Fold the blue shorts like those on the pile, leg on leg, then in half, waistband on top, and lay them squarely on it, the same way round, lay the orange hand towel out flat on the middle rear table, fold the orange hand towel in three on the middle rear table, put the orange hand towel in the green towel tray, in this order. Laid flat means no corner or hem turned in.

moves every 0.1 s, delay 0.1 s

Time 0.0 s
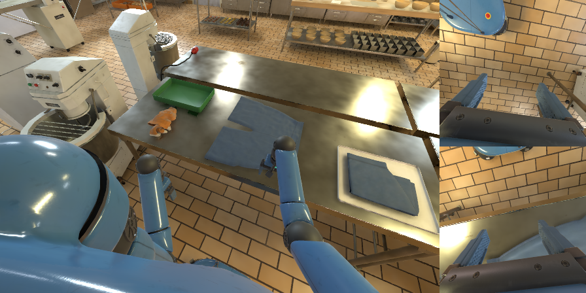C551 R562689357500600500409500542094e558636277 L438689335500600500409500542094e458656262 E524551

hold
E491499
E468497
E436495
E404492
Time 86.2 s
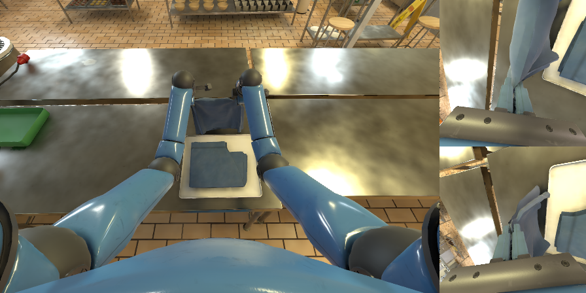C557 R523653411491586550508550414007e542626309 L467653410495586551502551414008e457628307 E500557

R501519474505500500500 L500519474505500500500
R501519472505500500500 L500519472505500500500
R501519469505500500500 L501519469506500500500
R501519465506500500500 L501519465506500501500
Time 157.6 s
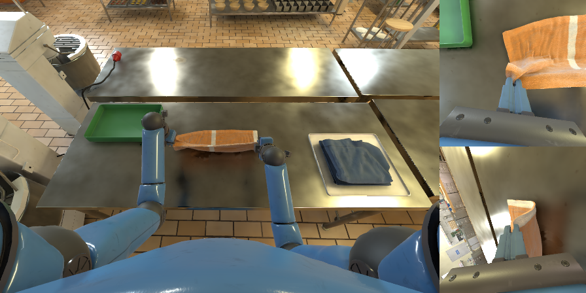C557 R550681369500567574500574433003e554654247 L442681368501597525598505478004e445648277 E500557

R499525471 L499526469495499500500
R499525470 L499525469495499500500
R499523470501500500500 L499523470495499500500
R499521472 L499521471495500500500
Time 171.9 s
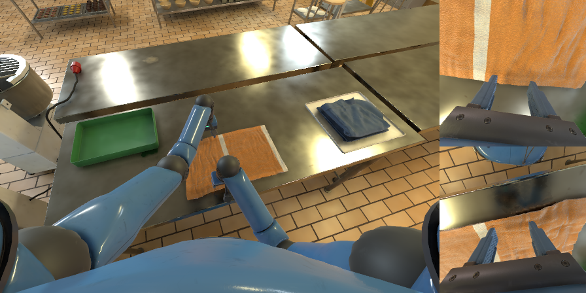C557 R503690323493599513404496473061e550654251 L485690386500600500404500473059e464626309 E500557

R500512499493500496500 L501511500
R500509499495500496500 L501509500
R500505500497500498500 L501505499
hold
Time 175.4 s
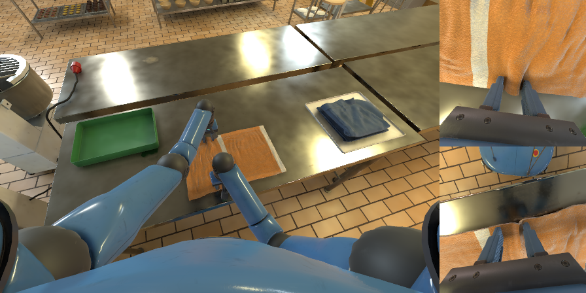C557 R503696323499600503404500474036e547653256 L486696386500600500404500473036e464625310 E500557

hold
hold
R500502500500500500492 L499503500500500500490
L499503500500500500490
hold
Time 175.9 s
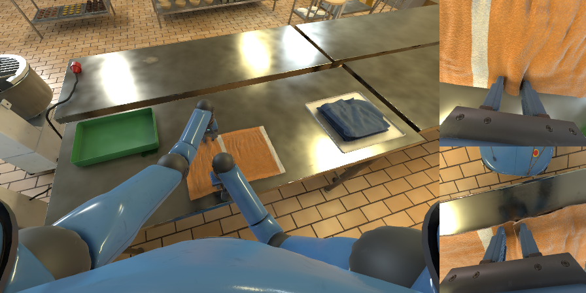C557 R503696323499600503404500474028e547653256 L486696386500600500404500474036e464625310 E500557

hold
hold
hold
R500502500500500500490 L500503499500500500494
R500502500500500500490
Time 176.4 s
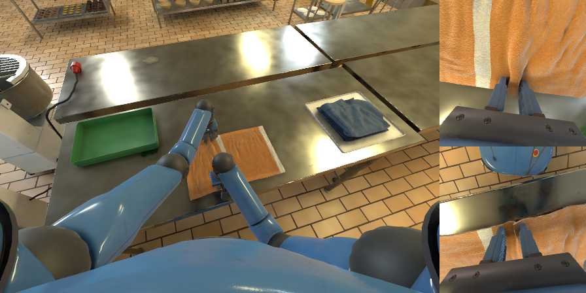C557 R503696323499600503404500474028e547653256 L486696386500600500404500474021e464625310 E500557

R500502500500500500490
hold
hold
hold
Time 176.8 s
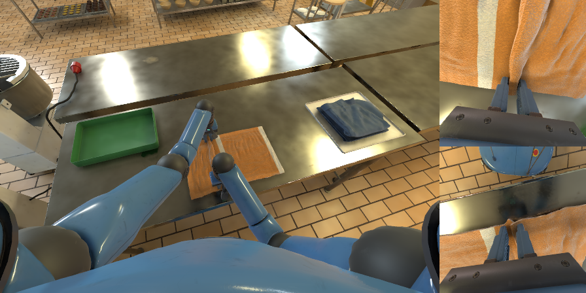C557 R503696323499600504404500474019e547653256 L486696386500600500404501474021e464625310 E500557

R501502500500500500493 L500503499500500500490
L500503499500500500490
L499503500499500500490
R500502500
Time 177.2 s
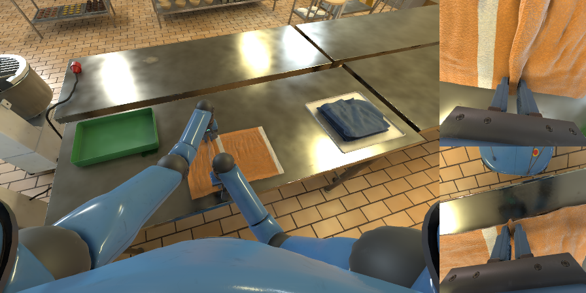C557 R503696323498600504404499474013e548653256 L486696386501600500404501474017e464626309 E500557

L500503500
hold
R500502500499500500494 L500503500500500500493
R500502500499500500494 L500503500500500500493
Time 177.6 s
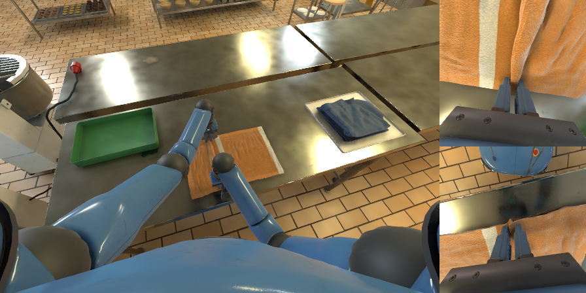C557 R503696323498600504404499474013e547653256 L486696386501600500404500474012e464625310 E500557

R501502500500500500494 L499503499500500500494
L499503499500500500494
L499503500500500500494
R500502500
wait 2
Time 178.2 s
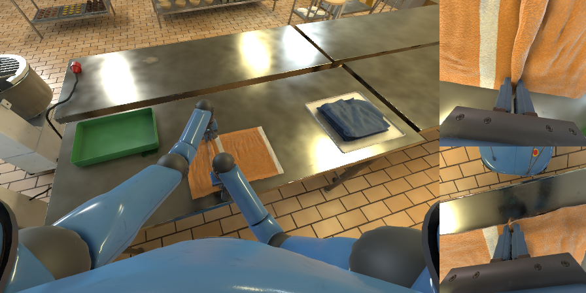C557 R503696323498600504404499474007e547653256 L486696386501600500403501474011e464625310 E500557

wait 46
R500500500 L500500500
R500494500e500491500 L500494500e500491499
R500485500e500482500 L499486500e500482500
R500477500500500500490e500478501 L500477500e500478500
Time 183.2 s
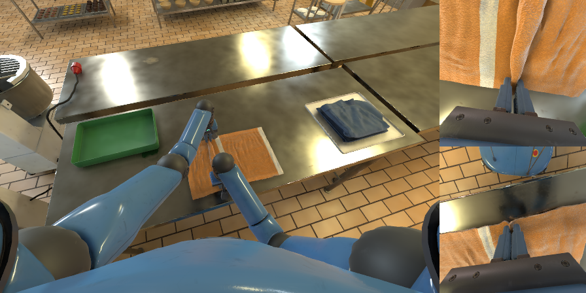C557 R503696322498600503404499474006e547654255 L486696385501600500404501474011e464626309 E500557

R501473499e499479501 L500473498e500480499
R500475499e499479501 L500475499e500480499
R500480500e500480500 L500479500e500479500
R500483500e500480500 L500482500e500479501
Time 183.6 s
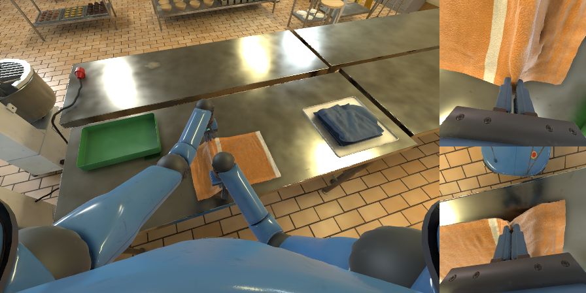C557 R503694323499600503404499474005e547654256 L486695386501600500404501474011e464627309 E500557

R500487500e501481499 L500488500e501479501
hold
hold
hold
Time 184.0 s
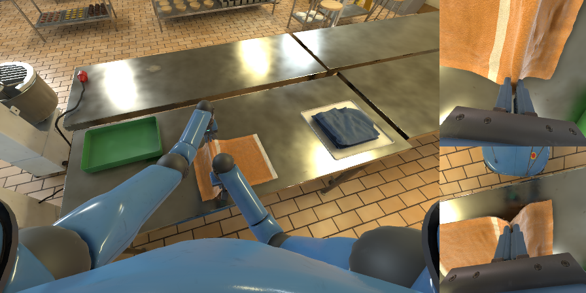C557 R503696322499600503404499474005e547653255 L486697386501600500404501474011e464625310 E500557

hold
hold
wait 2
R498497506500498500500 L495496505500499500500
R496493512500497500500 L490493510500497500500
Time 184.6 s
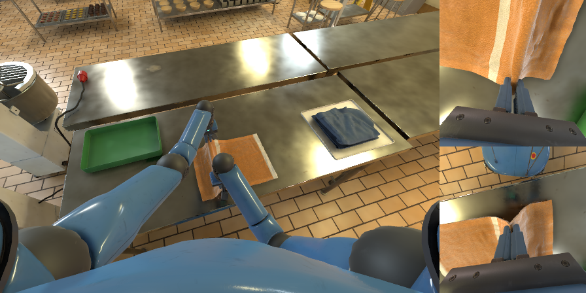C557 R503696323499600503404500473005e547653255 L485697386501600500404501474011e464625309 E500557

R495491516500497500500 L487491513500496500500
R495491517500496500500 L487491514500496500500
R496491518500495500500 L486490515500496500500
R497490518500495500500 L485489515500495500500
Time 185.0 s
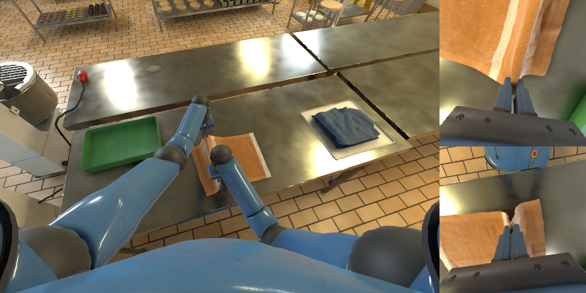C557 R501692330498600503405500468005e544652261 L480693391501600500405501468011e463621314 E500557

R497488518500494500500 L485488514500494500500
R498487518500493500500 L485487513500494501500
R500486519500493500500 L485486512500493501500
R502485519501492500500 L485485511501492500500
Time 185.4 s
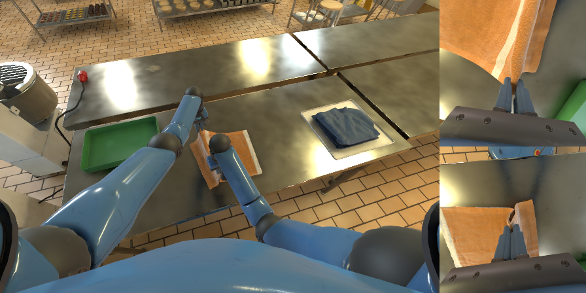C557 R500687338498600503409499459005e540650269 L473688398500600500409500460011e460613320 E500557

R504485519501490499500 L485485509501491499500
R506484518500490499500 L486484507500490499500
R508482520501488498500 L486482506501489498500
R510482521503486496500 L486481505503487497500
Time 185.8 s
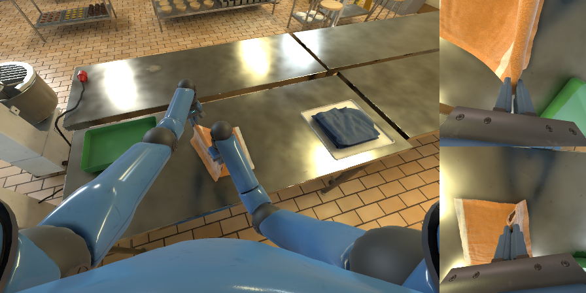C557 R502680346499600503416501446005e538647276 L467681402501600501415502447011e457610323 E500557

R511481522504486495500 L485482502503485496500
R511480524505485495500 L485481500504485495500
R512479524506484494500 L486480498506484494500
R513479523506483494500 L487479496506484494500
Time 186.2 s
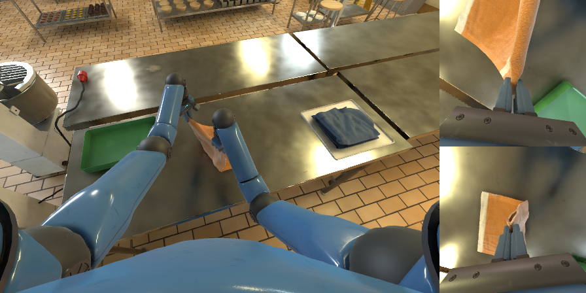C557 R507672357505599510430510429005e536644283 L460672403507599508430511429011e452616319 E500557

R512479522507484494500 L490479493506484495500
R512479520508485495500 L492479491507485495500
R512478517508485495500 L495479489507486495500
R512478513507486496500 L497479488507487496500
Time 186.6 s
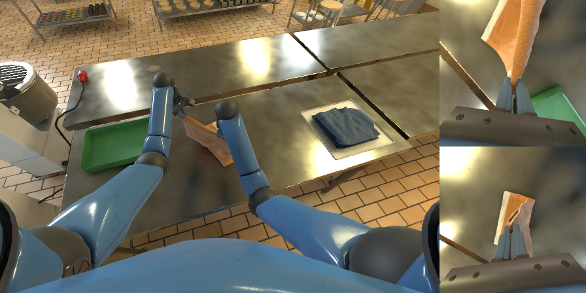C557 R512663366509597522450523417005e536641287 L456663400512597521450524417011e448626311 E500557

R511479510507487496500 L499479485507488497500
R512479507508488496500 L501479482507488497500
R513480504508489497500 L504480480507489497500
R514480501507489498500 L506480479507489498500
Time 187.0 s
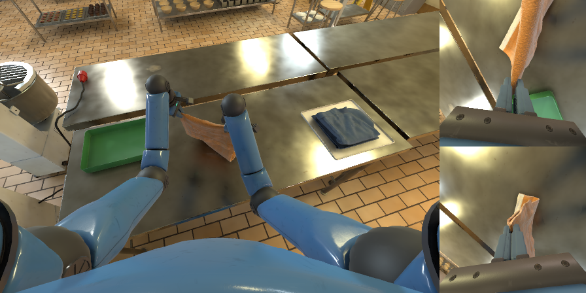C557 R518654370509594534469535412005e537641288 L456654393512593534468536412010e448634302 E500557

R514480499507490498500 L508480477507490498500
R514481497508491498500 L509481476507491498500
R514482495508491498500 L509482475507491499500
R513482494507491498500 L510482475507491499500
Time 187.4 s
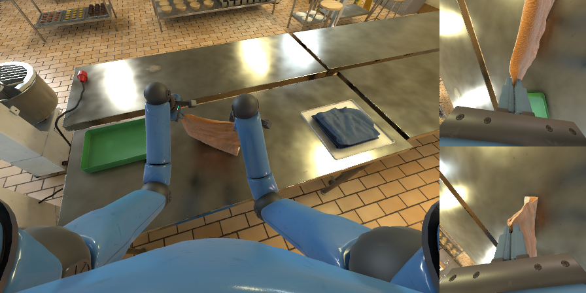C557 R524645370506589546483546413005e540643285 L459645382509589545483546413006e449640293 E500557

R513483493507492499500 L511483475507492499500
R513483492507493499500 L511484476506493499490
R512484491506493499500 L511485477506494499500
R511486491506494500500 L511486478506494499500
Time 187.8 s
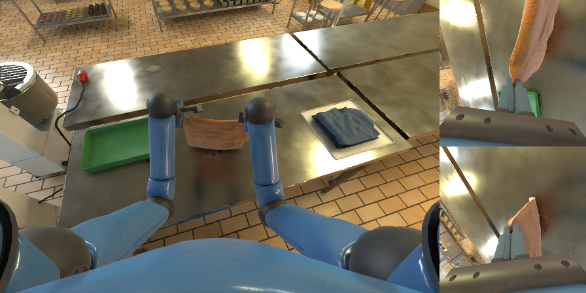C557 R529638367501583555494555417005e544646281 L464638372504583555494555417006e452645284 E500557

R510487491506495500500 L510487479505495500500
R510488492505495499500 L509489481504495500500
R506493495 L506493489503497500500
hold
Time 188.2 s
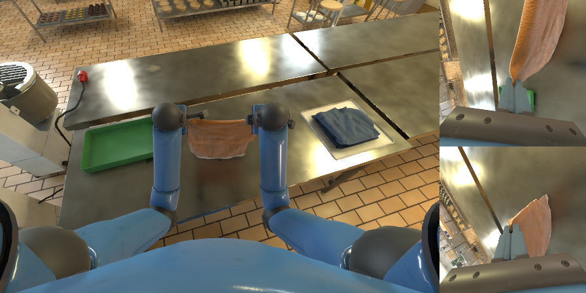C557 R534632363497579561501561421005e547648278 L468633363500579561500561421005e455648278 E500557

hold
L499500501
hold
R500499499
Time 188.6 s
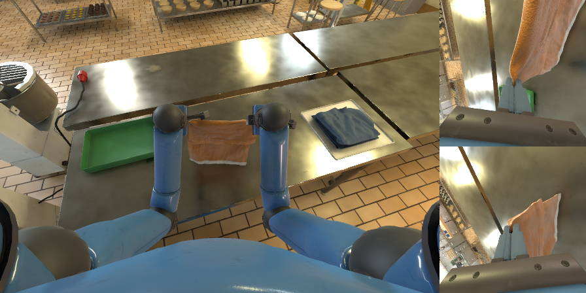C557 R534632363497579561501561421005e547648277 L468633363500579562500562421005e455648277 E500557

L500499499
hold
R500499499
hold
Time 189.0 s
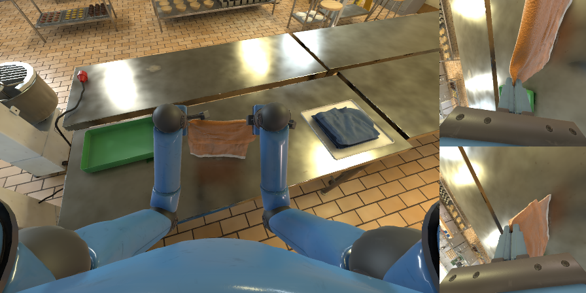C557 R534632363497579561501561421005e547648278 L468633363500579562500562421005e455648277 E500557

hold
hold
hold
hold
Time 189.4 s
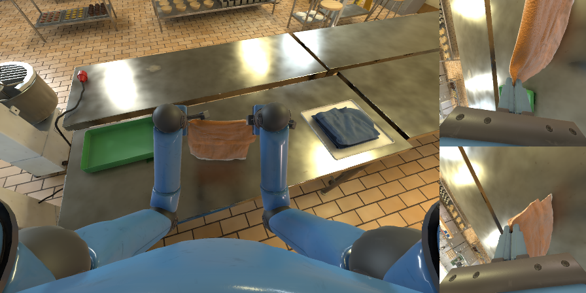C557 R534632363497579561501561421005e547648278 L468633363500579562500562421005e455648277 E500557

hold
hold
hold
hold
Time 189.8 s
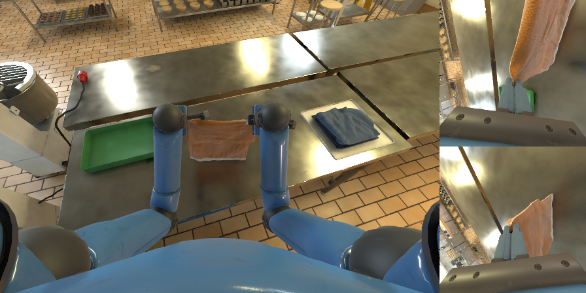C557 R534632363497579561501561421005e547648278 L468633363500579562500562421005e455648277 E500557

hold
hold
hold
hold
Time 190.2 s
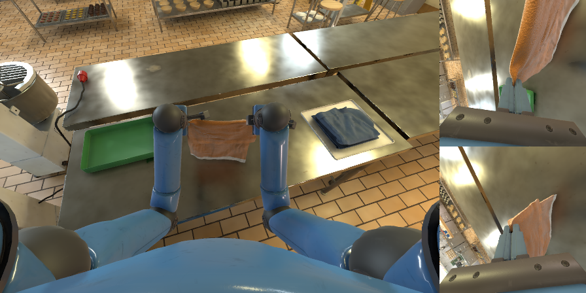C557 R534632363497579561501561421005e547648278 L468633363500579562500562421005e455648277 E500557

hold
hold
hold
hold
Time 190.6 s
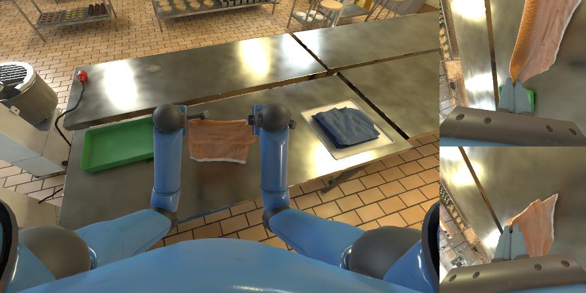C557 R534632363497579561501561421005e547648278 L468633363500579562500562421005e455648277 E500557

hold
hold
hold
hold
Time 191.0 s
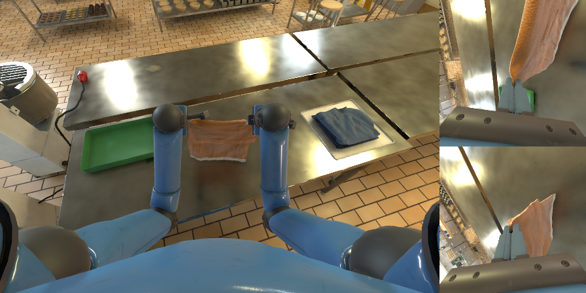C557 R534632363497579561501561421005e547648278 L468633363500579562500562421005e455648277 E500557

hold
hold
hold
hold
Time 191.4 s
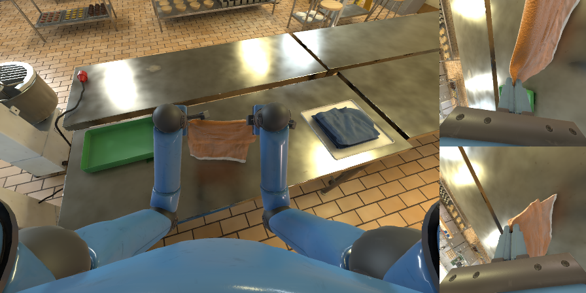C557 R534632363497579561501561421005e547648278 L468633363500579562500562421005e455648277 E500557

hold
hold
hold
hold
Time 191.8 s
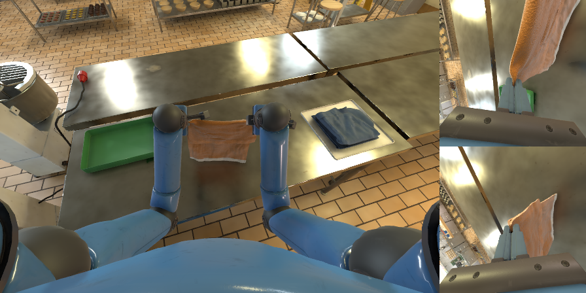C557 R534632363497579561501561421005e547648278 L468633363500579562500562421005e455648277 E500557

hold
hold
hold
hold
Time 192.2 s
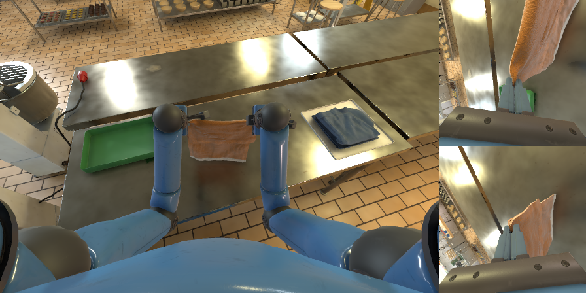C557 R534632363497579561501561421005e547648278 L468633363500579562500562421005e455648277 E500557

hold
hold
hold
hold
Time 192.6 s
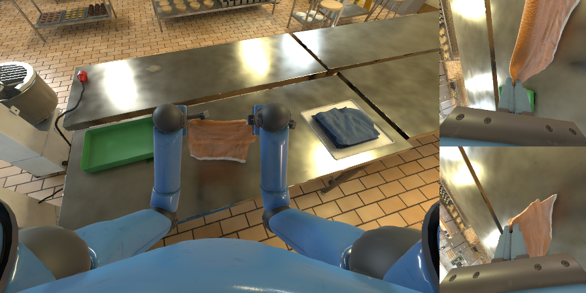C557 R534632363497579561501561421005e547648278 L468633363500579562500562421005e455648277 E500557

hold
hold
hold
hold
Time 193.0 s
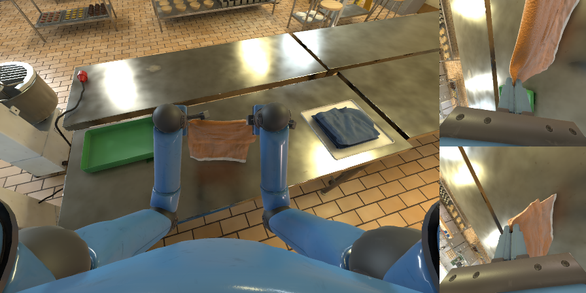C557 R534632363497579561501561421005e547648278 L468633363500579562500562421005e455648277 E500557

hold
R500498504 L500498504
R500496508 L500496508
R500496512 L500496512
R500498515 L500498514
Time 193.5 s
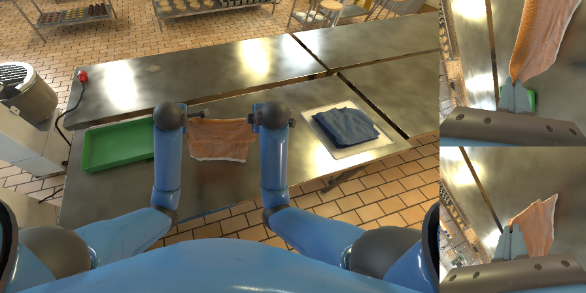C557 R534631364497579561501561421005e547647280 L468632365500579562500562421005e455647279 E500557

R500501517 L500501517
R500503520499500500500 L500504520499500500500
R500507524498500500500 L500507524498500500500
R500510527498500500500 L500510528497500499500
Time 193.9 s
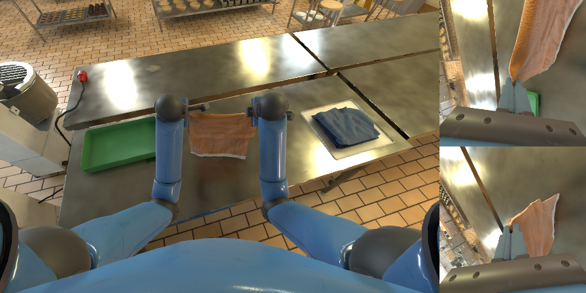C557 R534632372497580560501560420005e546645285 L468632372500579561500561421005e456645284 E500557

R500513530497500500500 L500513530497500499500
R500514532497500500500 L500514531498500500500
R500515533498500500500 L500515532498500500500
R500517532499499500500 L500517533498499500500
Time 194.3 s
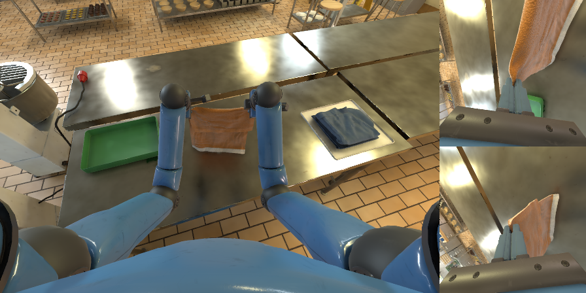C557 R534637385497583556500556417005e546640292 L468638385500582557500557418005e456641291 E500557

R500519530499499500500 L500519531499499500500
R500522528499500500500 L500521528499500500500
R500525525499500500500 L500525525
R500527522499500500500 L500527522
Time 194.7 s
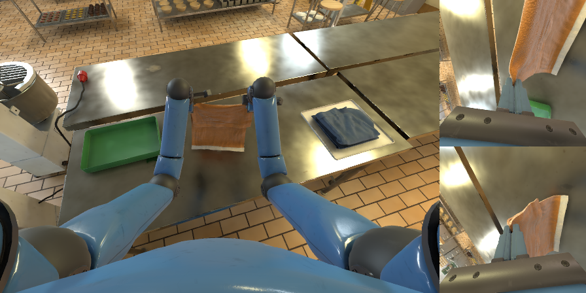C557 R534646399497584554501554416005e546636298 L468647399500584554500554416005e456636298 E500557

R500528520 L500528519499500500500
R500527518500500500500 L500527518
R500526516 L500526516
R500524514499500500500 L500524515
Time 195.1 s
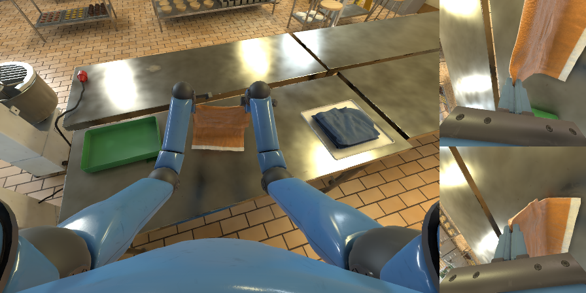C557 R534659408497585553500553415005e547633302 L468659408500585553500553415005e456634302 E500557

R500522512 L500522513499500499500
R500519511 L500520511
R500517510 L500517509499500500500
R500515508499500500500 L500514507
